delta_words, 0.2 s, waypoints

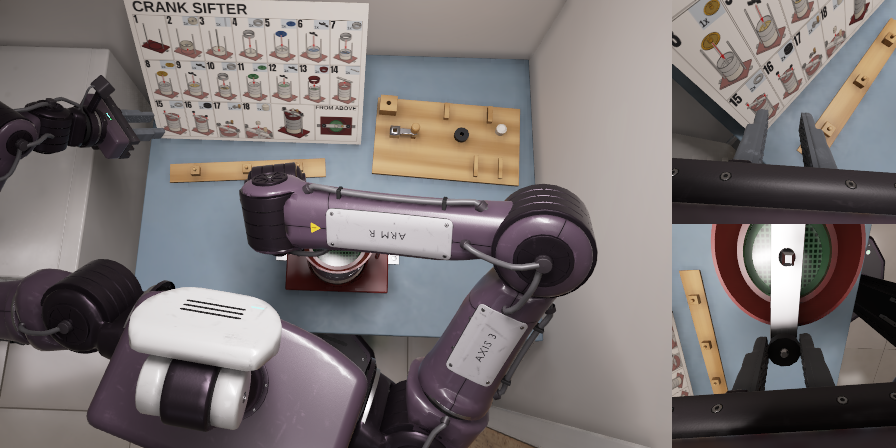R -77 887 211, 0 100 0, 9 0 -100, 29. L -349 984 435, 52 78 36, 58 0 -82, 29. Base. Camera 1109, 0 97 24, 100 0 0

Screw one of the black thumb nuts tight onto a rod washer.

R left 2 up 1 near 1 cw 28 close 29 L right 0 tipaway 0 B500500500
